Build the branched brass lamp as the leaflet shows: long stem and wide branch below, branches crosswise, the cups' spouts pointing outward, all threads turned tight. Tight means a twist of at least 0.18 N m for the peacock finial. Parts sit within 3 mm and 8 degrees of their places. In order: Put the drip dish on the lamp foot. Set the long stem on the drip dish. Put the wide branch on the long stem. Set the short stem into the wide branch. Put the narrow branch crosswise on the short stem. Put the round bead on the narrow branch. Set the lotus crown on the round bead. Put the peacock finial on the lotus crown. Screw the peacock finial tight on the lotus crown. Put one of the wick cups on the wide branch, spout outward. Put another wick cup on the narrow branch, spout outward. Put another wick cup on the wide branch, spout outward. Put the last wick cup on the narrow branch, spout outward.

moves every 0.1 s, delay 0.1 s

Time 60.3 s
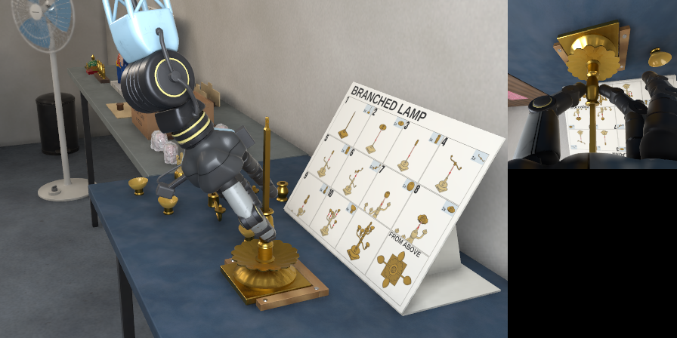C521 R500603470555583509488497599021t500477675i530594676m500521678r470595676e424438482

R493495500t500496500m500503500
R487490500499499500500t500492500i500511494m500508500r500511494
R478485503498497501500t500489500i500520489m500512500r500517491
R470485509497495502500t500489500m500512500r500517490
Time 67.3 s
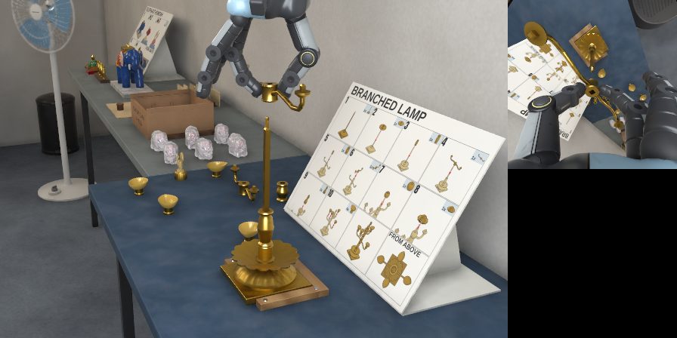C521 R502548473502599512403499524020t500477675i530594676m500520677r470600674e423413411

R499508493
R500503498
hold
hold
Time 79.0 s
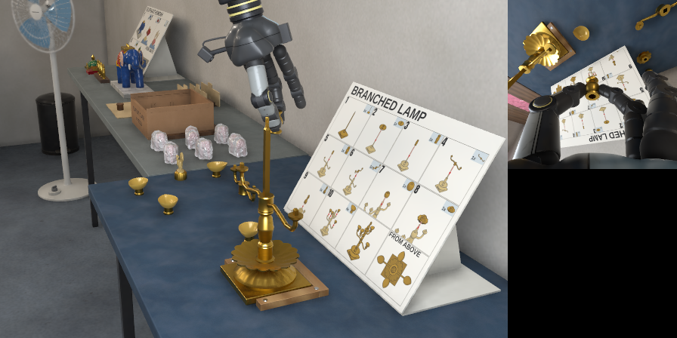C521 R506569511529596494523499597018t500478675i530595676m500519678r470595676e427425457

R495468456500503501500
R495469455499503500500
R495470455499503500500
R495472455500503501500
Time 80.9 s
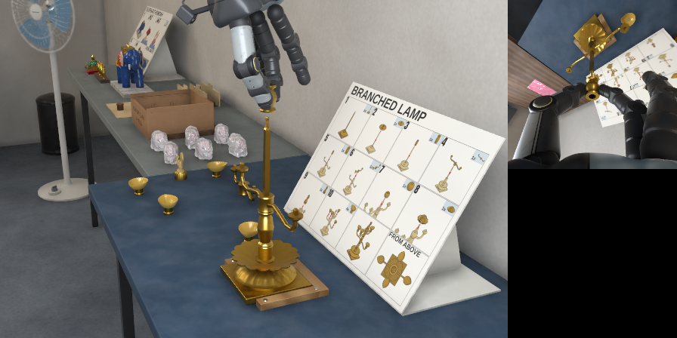C521 R501550470528596492532499595018t500478675i530595676m500519678r470595676e408407431

R500512499
R500513500
R500513500
R499515500500500498500
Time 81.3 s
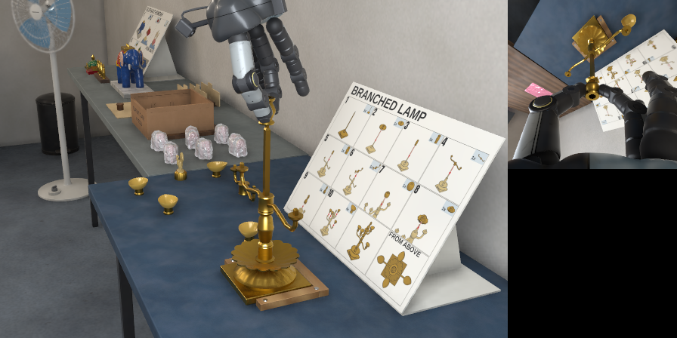C521 R501555470528596493532497595018t500478675i530595676m500519678r470595676e410408432

R499519500499500496500
R499525500498500494500e510507515
R499529501498500493500e512509518
R499531500498500492500e511511523
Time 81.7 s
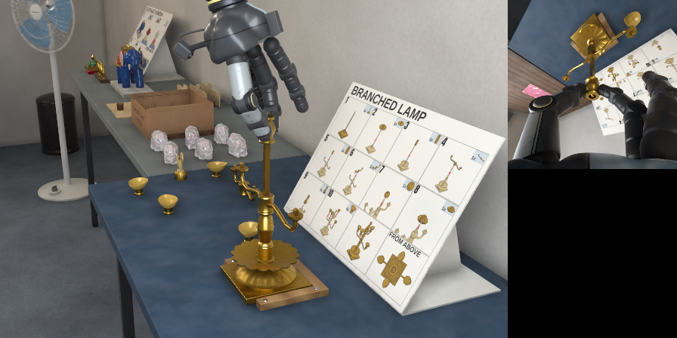C521 R501563470532594492532497595018t500478675i530595676m500519678r470595676e413411436

R498531501498500493500e511513528
R498531501497500494500e511514530
R499529500498500494500e510515529
R498524500e509513524
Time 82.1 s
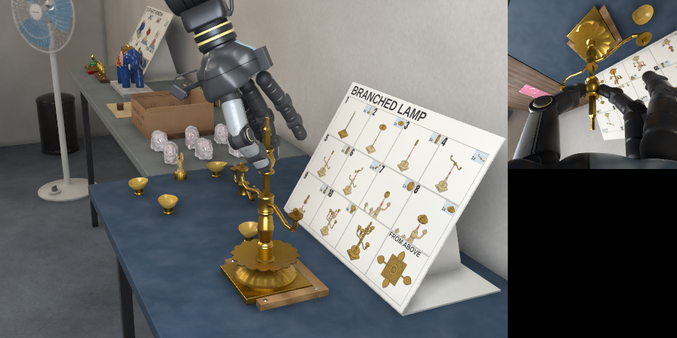C521 R501576470541591489532497595018t500478675i530595676m500519678r470595676e419416446

R498517500e506509517
R500508499e503505509
hold
hold
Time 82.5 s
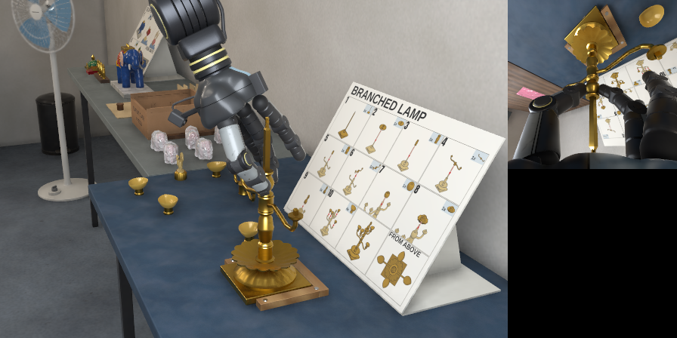C521 R501584470544589488532497595018t500479675i530595676m500519678r470595676e422420454

hold
hold
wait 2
R500500500t500506498m500488496
Rt500502499m500497499
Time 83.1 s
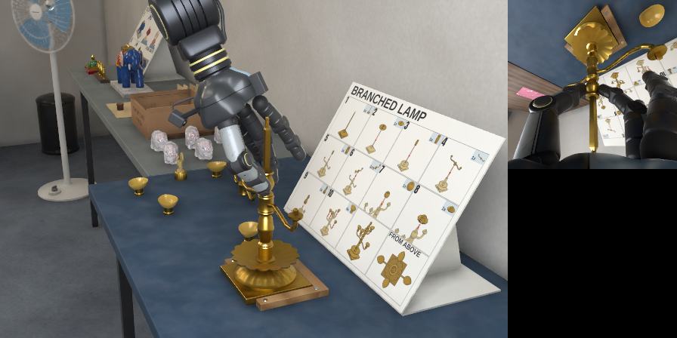C521 R501584470544589489532497595018t500479675i530595676m500519678r470595676e422420454

Rt500499500m500501500
R500501500
Rt500499500
R500500501500501500500t500499500m500501500
R500500501499503500500t500496500m500503500
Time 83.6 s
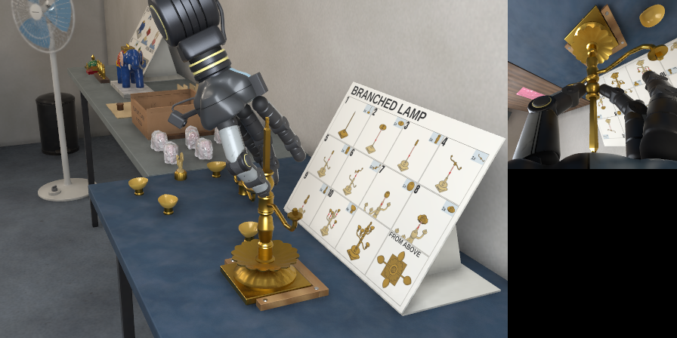C521 R501584470544589489532497595021t500477675i530595676m500521678r470595676e422420454

R500501501499506499500t500491500i500512494m500509499r500512494
R500503501498510498500t500488501i500520489m500511500r500517491
R500504502497514497500t500491501i500520488r500517490
R500506502496517497500i500516489r500516489
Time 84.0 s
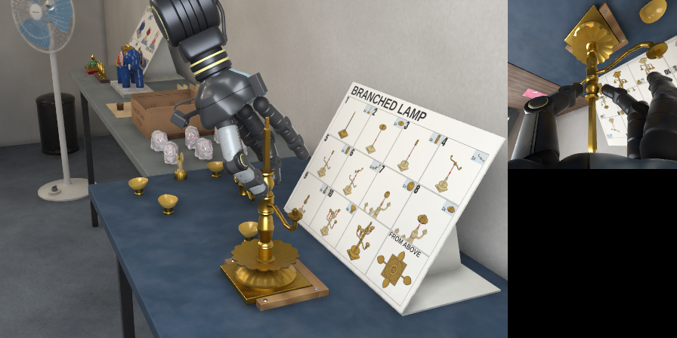C521 R501584470544588484539497592036t500470675i530605671m500529678r470604671e422421456

R500507503496518497500i500511491r500513490
R500508502496517497500i500507494r500510492
R500509502497514497500i500504496
R501511502498510498500r500503498
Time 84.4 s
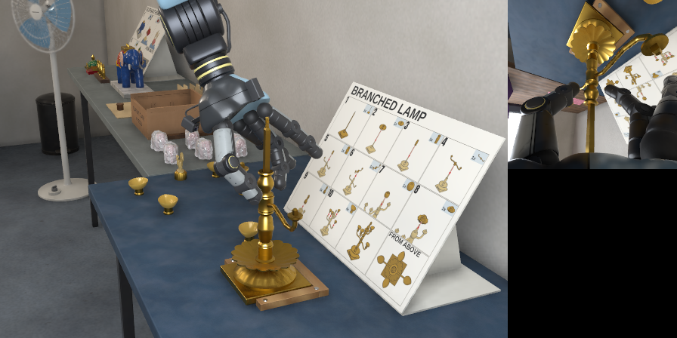C521 R501587471542585469560500580045t500465676i530622659m500533678r470621659e425426463

R501511501499506499500i500502499
R500508500
hold
hold
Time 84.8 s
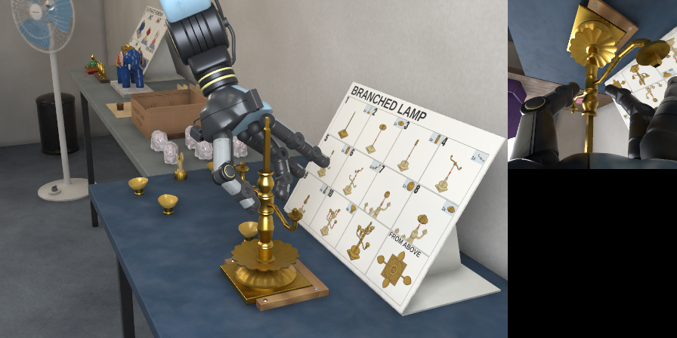C521 R501591471540584463568500573045t500465676i530625656m500533678r470625657e428431468

hold
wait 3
R501501500t500504500m500497500
R501502500t500507500m500493500
R500502499t500510500m500490500
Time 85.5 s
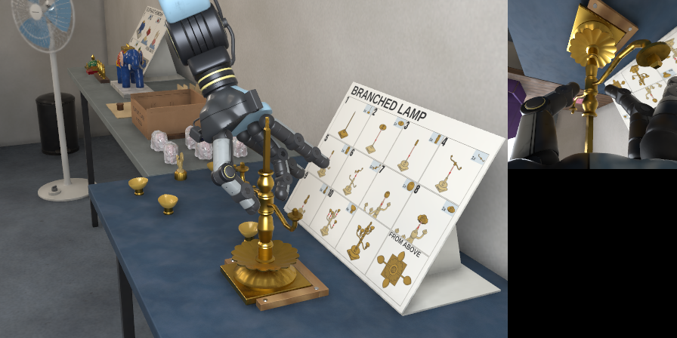C521 R501591471540584463568500573044t500465676i530625657m500533678r470624657e428431468

Rt500511500m500489500
Rt500501500m500499500
Rt500504499i500498502m500495498r500499501
Rt500507497i500495505m500489496r500496504
